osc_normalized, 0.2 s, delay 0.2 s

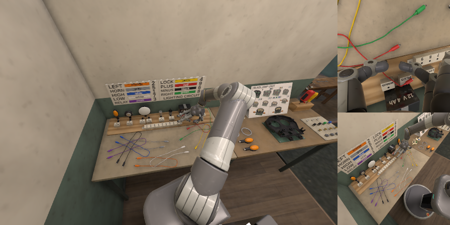R 567 -342 80, 6 26 -96, 41 87 26, 21, tips 0 -23 157, 30 118 162, 0 21 160, -30 121 160. Base. Camera 14 123 891, 64 -29 -71, -41 -91 0

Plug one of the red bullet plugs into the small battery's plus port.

[0.097, -0.110, -0.084, -0.036, -0.011, 0.184, 0.76, 0.000, 0.000, 0.000, 0.000, 0.012, -0.005, 0.000, -0.007, 0.001, 0.000, 0.000, 0.000, 0.000, 0.000, 0.000]
